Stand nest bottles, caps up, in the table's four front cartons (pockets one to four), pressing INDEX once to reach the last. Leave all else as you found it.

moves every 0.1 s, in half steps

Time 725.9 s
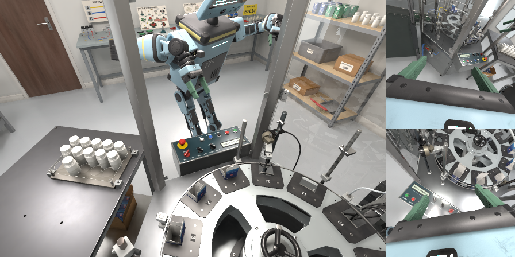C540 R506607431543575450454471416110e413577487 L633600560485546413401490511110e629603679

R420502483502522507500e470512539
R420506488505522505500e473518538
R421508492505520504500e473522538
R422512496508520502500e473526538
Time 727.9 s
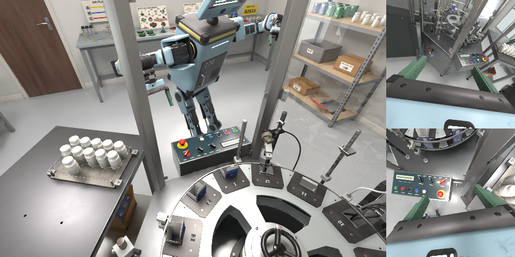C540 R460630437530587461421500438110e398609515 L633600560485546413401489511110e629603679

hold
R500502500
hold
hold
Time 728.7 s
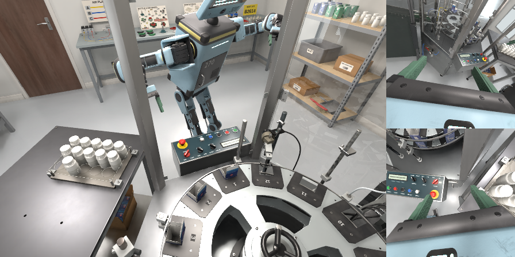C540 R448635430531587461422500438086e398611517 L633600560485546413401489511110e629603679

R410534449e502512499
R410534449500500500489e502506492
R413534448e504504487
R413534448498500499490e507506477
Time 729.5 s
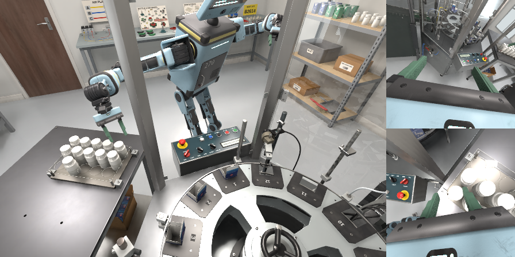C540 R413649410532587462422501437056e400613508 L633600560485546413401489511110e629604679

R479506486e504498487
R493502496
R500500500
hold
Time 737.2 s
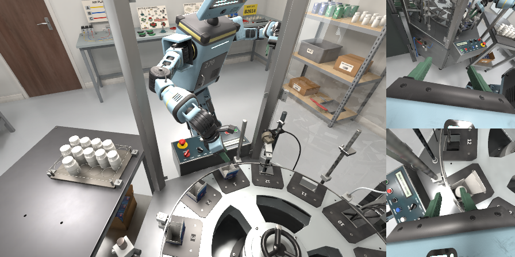C540 R532655391550586500505497400044e460598452 L627617559471554421405494531087e631613674

R450438573506508500512 L467588493513532489492
R435462575504514499500 L466592494513532489500
R427474573502518499500 L466590494513530489490
R421482571502520499500 L464590496513530489500
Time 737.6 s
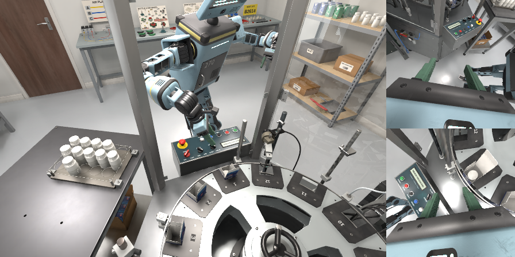C540 R517647408551586496494499400056e436597461 L619638557458564436415497553069e633625666

R421484571502522499500 L461590497514532487487
R421486571501522498500 L458590501514532487500
R419488571501522498500e414528582 L453590503514530487485
R418494570502524501500e425532587 L446590507513530485500
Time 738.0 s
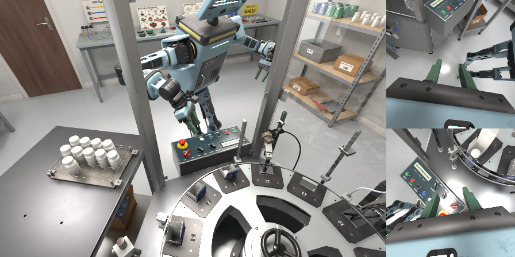C540 R500644424550586487476499403056e416602478 L609658557451574455430498572041e633635658

R419496571502526501500e434532593 L439586510511530484483
R419498571502526501500e440528599 L434582512511528484500
R417502572503524503500e447524605 L431580516511526482482
R419504571503524503500e457520606 L430572518509524482500
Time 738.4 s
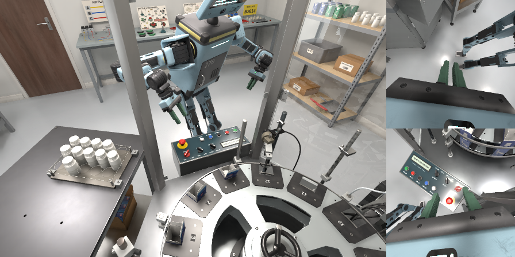C540 R482644439546586479458500409056e403608501 L594677561453584471447499585007e630643652

R426506564503524505500e466518603 L434564519508520486490
R440506551503520505500 L448546514505514489500
R459506536503514503500 L462532510502510492500
R479502517502508501500 L480516505502506494500
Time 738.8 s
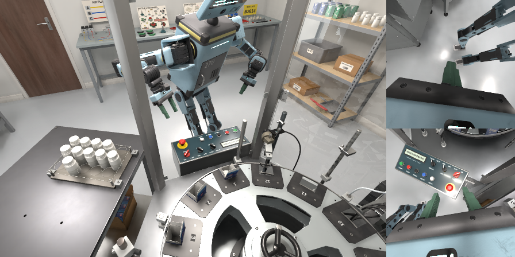C540 R470645450541587474446500416056e397611519 L584686564457588479457500590000e627650649

hold
hold
R500500500
hold
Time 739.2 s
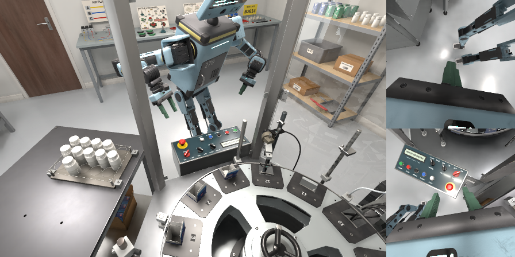C540 R470645450541587474445500416056e397611521 L584686564458588480457500590000e627650648

B501498499
B503494496
B506489493
B508485490
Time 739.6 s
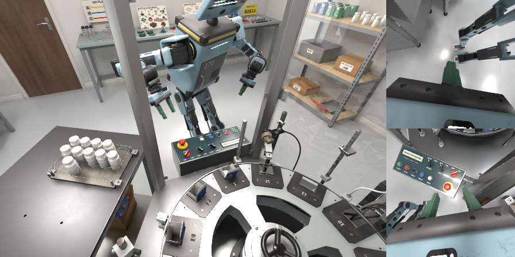C540 R467645447540587473444500417056e396611519 L583686559458588480458500591000e627650645

B510482488
B511478486
B513475484
B515472481
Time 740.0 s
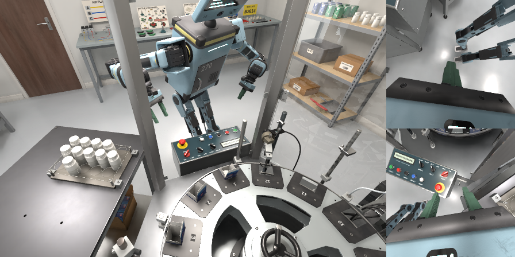C540 R458645438539587471440500420056e390611514 L578686545457588482462500593000e626650629

B516469480
B517466479
B518465477
B519464476
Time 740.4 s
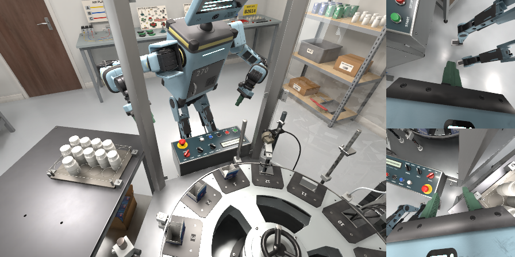C540 R442645426537587469435500424056e381611507 L570686524456588485469500595000e624650606

B519463476
B519462476
B519462475
B519463476
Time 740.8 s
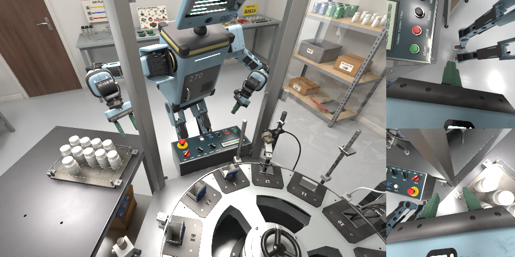C540 R425645414535587466429501429056e369611499 L559686502455588489476500597000e619650580

B518464477
B517466478
B516468479
B516471481
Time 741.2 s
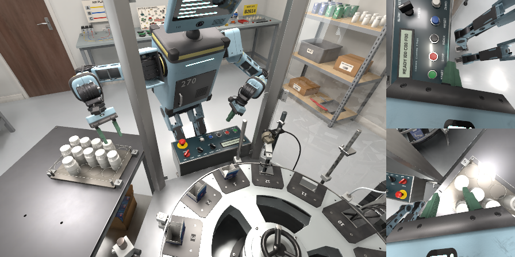C540 R408645404532587464425501434056e359611493 L549686483454588492483500598000e614650556

B514474482
B512477484
B510480487
B509484490
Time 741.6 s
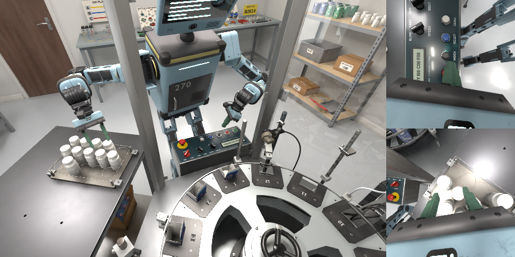C540 R397645399531587462422501438056e351611489 L541686471454588494487500599000e609650540

B507488492
R502500501 B504492495
hold
hold
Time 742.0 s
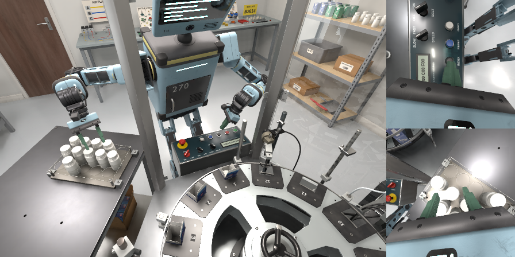C540 R394645397530587462421501439056e348611488 L539686468454588494488500599000e607650534

hold
hold
hold
hold
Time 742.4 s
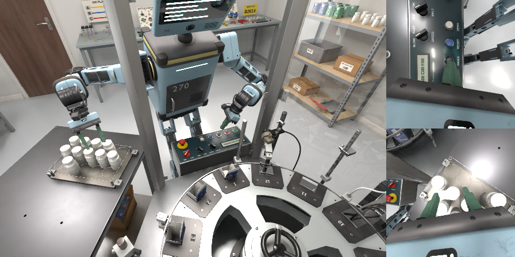C540 R394645397530587462421501439056e348611488 L539686468454588494488500599000e607650534

hold
hold
R502520501
R501540502
R501546502500502500500
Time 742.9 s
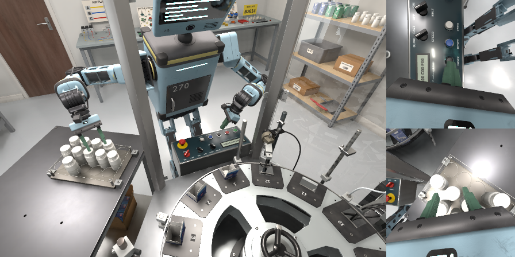C540 R395649397530587462421501439056e348611489 L539686468454588494488500599000e607650534

R499542502e502508507
R500534500e501508504
R500526500e501506502
R500516500
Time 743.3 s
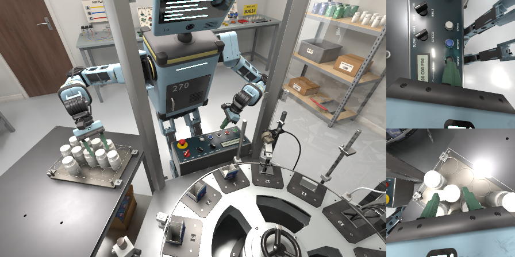C540 R395657397530587462421501439056e349612490 L539686468454588494488500599000e607650534

hold
hold
R500500500499500502460
R500500500499500502460
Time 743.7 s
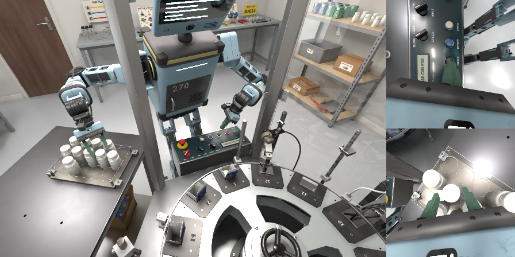C540 R394658397529588461420500439048e349612490 L539686468454588494488500599000e607650534

R500500500500500500460
R500500500501500498490
R500496500500500500490
R500472500500500500490
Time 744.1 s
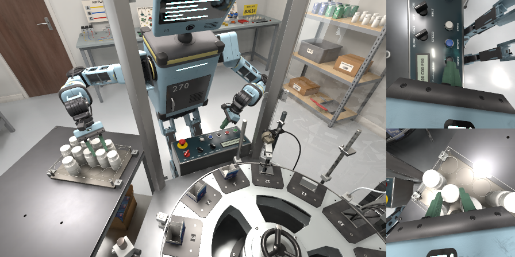C540 R394658397529587461420500439041e349612490 L539686468454588494488500599000e607650534

R500442500e498492493
R502416499e496492486
R507404496500496500500e493486475
R525418486500486500500e490486454
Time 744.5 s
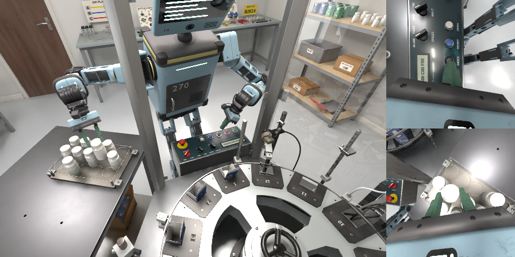C540 R395641397530587462421500438041e348610487 L539686468454588494488500599000e607650535

R541442474500474500500e490486433
R551472467501466498500e495488424
R558496465501464498500e499488423
R560506465500464500500e501490425
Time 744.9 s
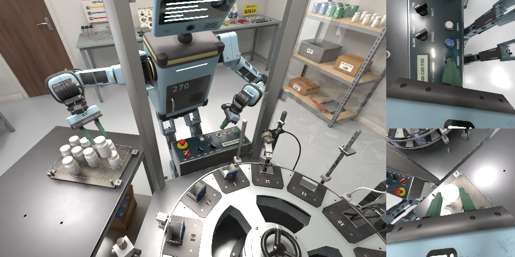C540 R406633391538588470438501422041e347607471 L539687468454588494488500599000e607651534

R558506465498464499500
R558506465499462498500
R557510467501462498500
R559508467500464500500
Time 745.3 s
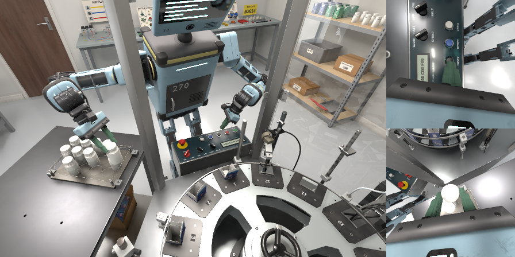C540 R419635383546587482463501407041e349603453 L539686468454588494488500599000e607650534

R561508468498464499500
R565510469498464499500
R569512470500464500500
R575512470500464500500
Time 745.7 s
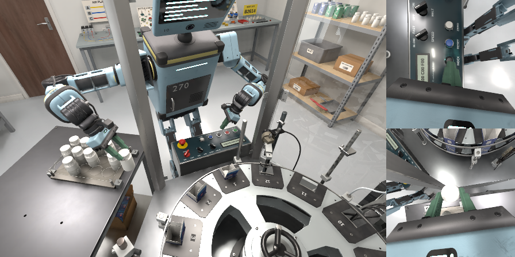C540 R433637376549587496490500400041e355599435 L539686468454588494488500599000e607650534

R579514471500464500500
R582518474498462499500
R584518474498462499500
R590520476500464500500
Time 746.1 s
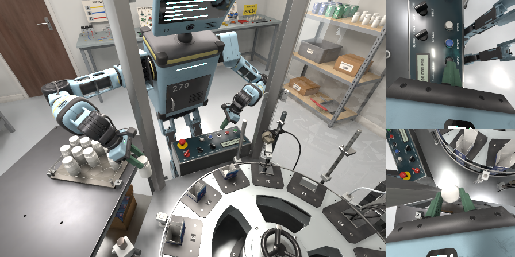C540 R451641370548587510520500402041e368596417 L539686468454588494488500599000e607650534

R595522475500466500500e584490424
R595522479499466502500e591490430
R590520482498468501500
R573518485498476499500
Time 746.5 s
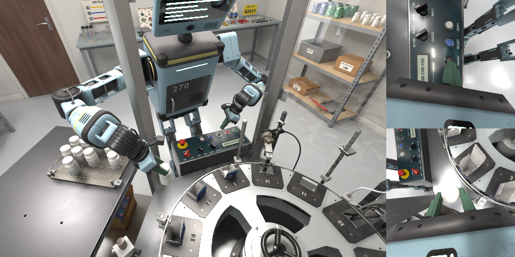C540 R472645365543588522545500411041e388595401 L539686468454588494488500599000e607650534

R548514491500484500500
R524506496500492500500
hold
hold
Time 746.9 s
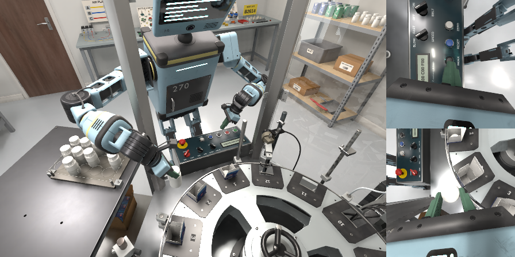C540 R479647363541587525551500414041e395595397 L539686468454588494488500599000e607650534

R498500499
hold
hold
hold
R524506503497500497500
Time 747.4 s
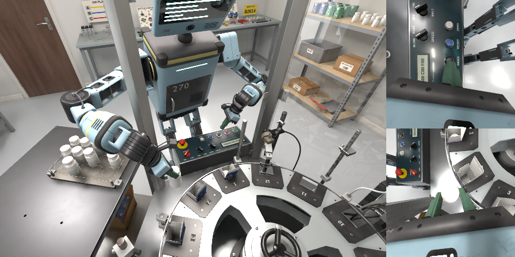C540 R479647363542587525551500414041e395595397 L539686468454588494488500599000e607650534

R549512504494500492500
R563516497492500491500
R563514489492500491500
R554514478491500493500
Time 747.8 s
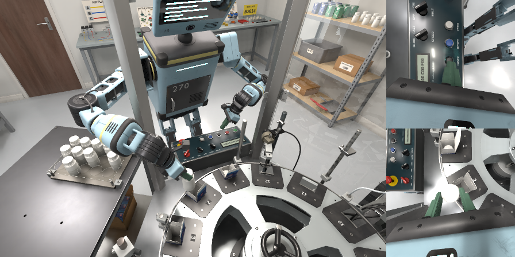C540 R492651362547586520551492415041e402598394 L539686468454588494488500599000e607650534

R543514473491500495500
R529524479e529504492
R513534489
R505538495498502501500
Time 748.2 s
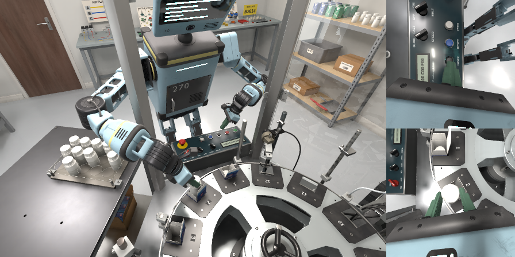C540 R498657358548586517551489415041e409599392 L539686468454588494488500599000e607650534

R502544499499502504500
R502546499501500502500
R502548499503500503500
R502544499501500504500
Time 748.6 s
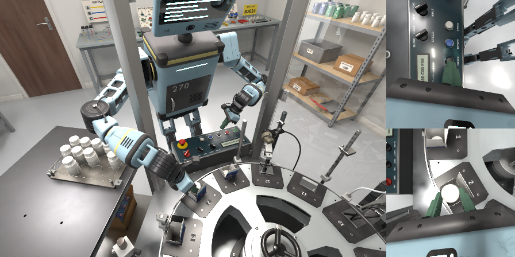C540 R498667358546587518551491414041e411604392 L539686468454588494488500599000e607650534

R500538500501500504500
R500522500
hold
hold
hold
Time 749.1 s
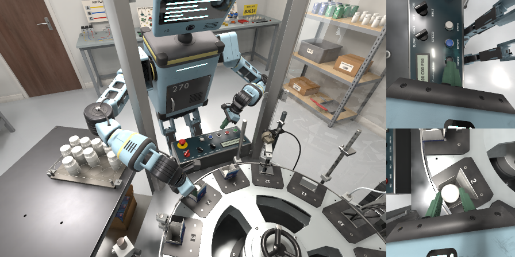C540 R499671358544588518551492414041e413606392 L539686468454588494488500599000e607650534

R500500500500500500510
R500500500500500500504
R499496502
R500472506502500499500
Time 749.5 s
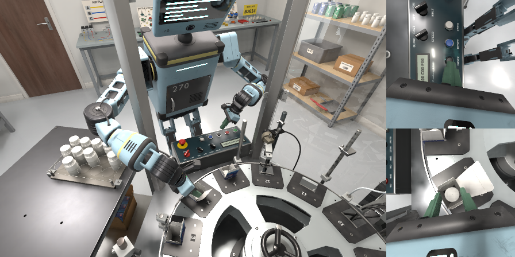C540 R499671358544588518551492414045e413606392 L539686468454588494488500599000e607650534

R496448513505500497500
R476432524508500500500
R452428536509500505500e449460512
R432432533507508504500e429460521
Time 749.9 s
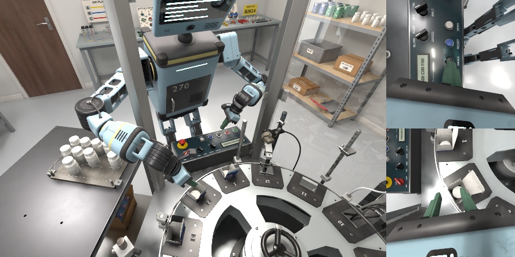C540 R493657363544587522551496414045e405599393 L539686468454588494488500599000e607650534

R418442524505516504511
R413462506504526501500
R411478491504534499500
R413488485502536499500
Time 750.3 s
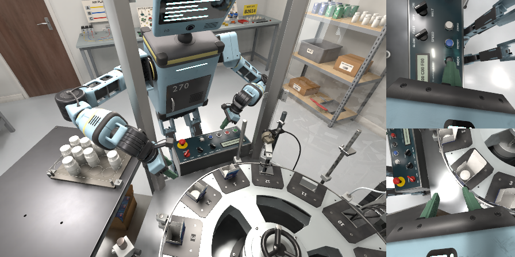C540 R475648365547587516534499406056e387596402 L539686468453588494488500599000e607650534

R414488482501536498500
R415488484501538498500
R413490485501538498500
R412492489501536498500
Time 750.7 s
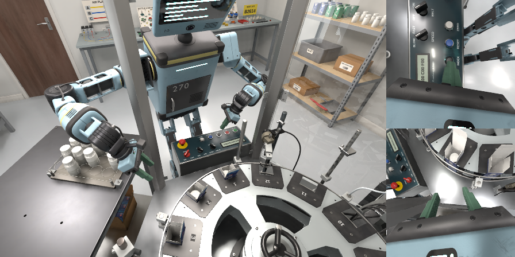C540 R455645362551586502505499400056e371597414 L539686468453588494488500599000e607650534

R412492494501536498500
R411494499501538498500
R409496505500538500500
R407498513500536500500
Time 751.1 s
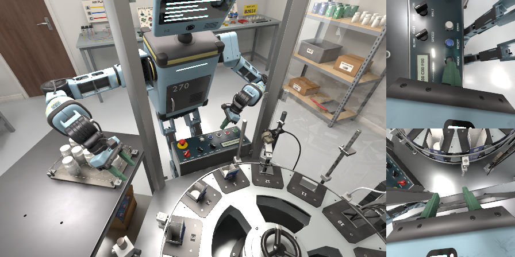C540 R435644362551585487476500403056e359599429 L539686468453588494488500599000e607650534

R406500517500536500500
R405502521502536501500e460518580
R405504527502536501500e465522588
R403504533500538500500e472520590
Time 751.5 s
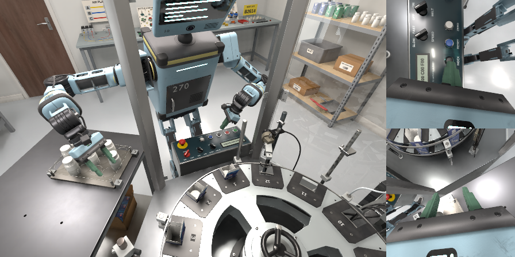C540 R414644366546585474450500413056e350602447 L539686468454588494488500599000e607650534

R400504536500538500500e477516593
R399510542502536501500
R399506542502536501500
R401508542501538502500e494510592
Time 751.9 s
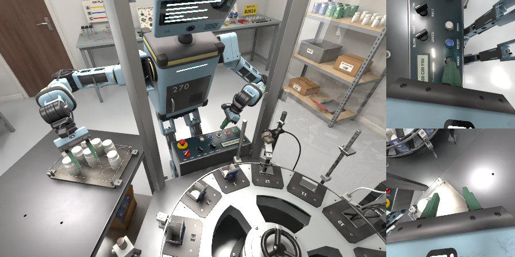C540 R392646375536585462427501431056e346605468 L539686468454588494488500599000e607651534

R400508544499536502500e501510585
R402508543500536500500e505506578
R407508540502534501500e507504569
R427506531502526501500
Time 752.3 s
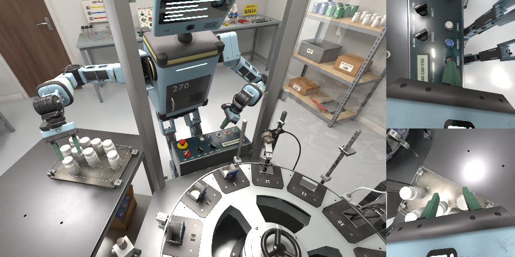C540 R370647385524585454411500454056e347606486 L539687468454588494488500599000e607650534

R448504521499518502500
R474502511499510502500
hold
R500500500
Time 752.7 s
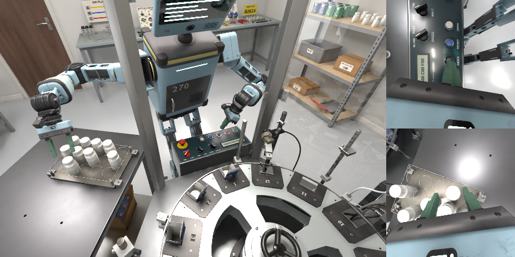C540 R363648388520586452408500462056e348606491 L539686468454588494488500599000e607650534

hold
hold
R499516498
R499530498
R499534498
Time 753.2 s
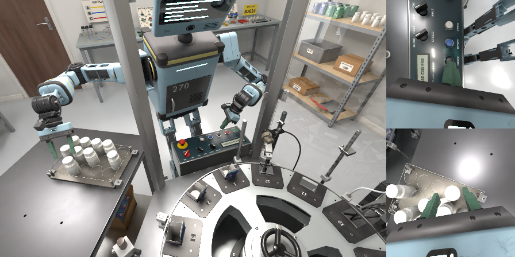C540 R363651388520586452408500462056e348607491 L539686468454588494488500599000e607650534

R499532498e501512498
R500528500e501512496
R500522500e501506498
R500512500e500504500
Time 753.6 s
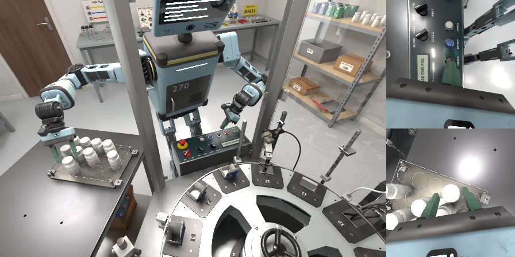C540 R363658387520586452408500462056e348608491 L539686468454588494488500599000e607650534

hold
hold
R499502502502500501460
R500500500500500500460
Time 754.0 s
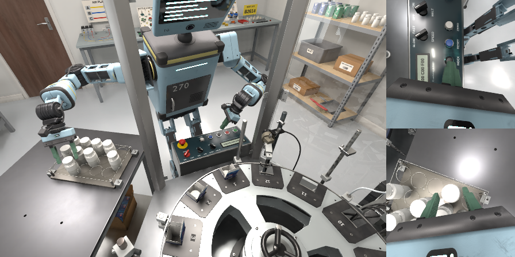C540 R363658387520586453408500462052e348609490 L539686468454588494488500599000e607650534

R500500500500500500460
R500500500500500500460
R500496500
R500472500
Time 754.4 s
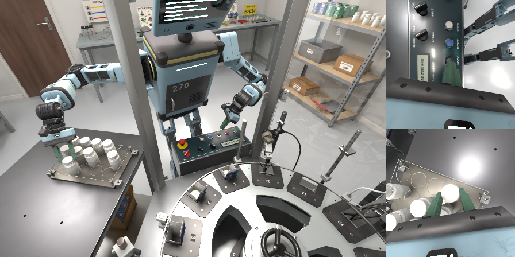C540 R363658387520586452408500462040e348608490 L539686468454588494488500599000e607650534

R500446500
R502420499e498484493
R507408496e497486489
R530416484e494482471
